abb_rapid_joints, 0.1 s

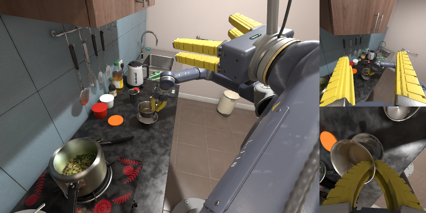R joints 63 61 -70 111 -138 96 -91, 566 -354 125, 21 8 -97, -91 -34 -23, 1. L joints 103 39 -39 141 -134 84 60, 387 37 703, 60 -80 -7, -74 -58 35, 110. Camera 401 407 782, 14 -77 -63, -96 -25 10
T_ROB_R: MoveAbsJ [63.3,60.6,-69.6,111.5,-138.3,95.9,-90.7], vmax, fine, tool0;
T_ROB_R: g_MoveTo 1.3;
T_ROB_L: MoveAbsJ [103.0,38.6,-38.9,141.1,-133.9,83.8,59.8], vmax, fine, tool0;
T_ROB_L: g_MoveTo 110.1;

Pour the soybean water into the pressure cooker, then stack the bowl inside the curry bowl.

T_ROB_R: MoveAbsJ [61.9,60.9,-69.4,111.4,-138.5,94.3,-89.9], vmax, fine, tool0;
T_ROB_R: g_MoveTo 0.4;
T_ROB_L: g_MoveTo 110.2;
